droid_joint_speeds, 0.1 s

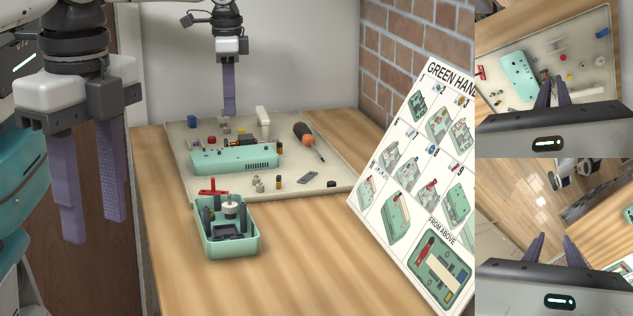R joints 148 74 -123 124 -65 101 -101, 323 -330 237, 0 0 -100, 52 85 0, 49. L joints 112 84 -113 93 93 -88 13, 401 519 94, 0 -1 -100, -6 100 -1, 15. Torso joints 383. Base. Camera 529 -1031 574, -7 93 -36, 100 6 -3

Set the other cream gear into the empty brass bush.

[-0.03, 0.04, -0.03, 0.05, -0.05, -0.04, 0.01, 0.62, 0.34, -0.01, -0.48, -0.84, 0.07, 0.11, -1.03, 0.89, 0.024, 0.000, 0.000, 0.00]
